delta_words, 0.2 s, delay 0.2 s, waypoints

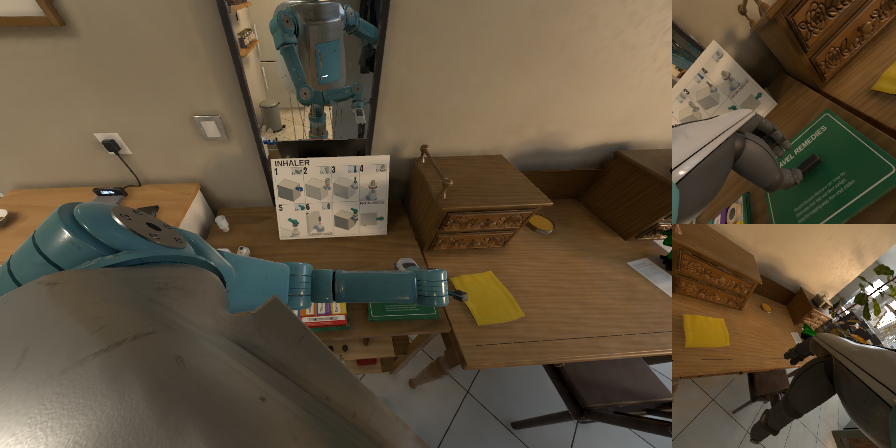R 555 343 -16, 0 100 0, 67 0 74, 96, tips 15 -12 123, 21 106 124, 4 106 125. L 198 608 314, 1 100 -1, 4 -1 -100, 30, tips 15 -24 124, 21 -69 125, 4 -69 125. Base. Head 42 48. Camera 688, 0 74 68, 100 0 0

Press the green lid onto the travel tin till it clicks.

L down 9 near 1 tipaway 0 close 6t500495500i500505500m500505500 B500500500 E499500
